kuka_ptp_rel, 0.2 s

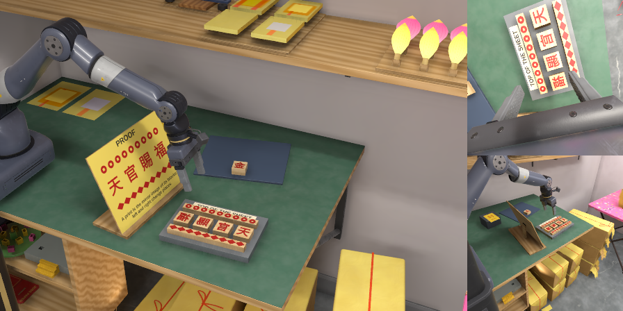R joints 85 56 54 -1 54 1, 111 -649 169, 1 -26 -96, -100 -7 1, 80. Torso joints 528. Base. Camera -1033 -1312 1109, 76 36 -55, 43 -90 0

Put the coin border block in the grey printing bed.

END
